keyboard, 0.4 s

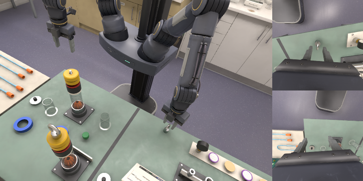R -284 520 707, 0 100 0, 93 0 -36, 74. L 245 686 416, 0 100 0, 73 0 -69, 36. Camera 762, 9 74 66, 99 -12 0

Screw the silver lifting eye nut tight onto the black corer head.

L> d1 f30 w1 q1
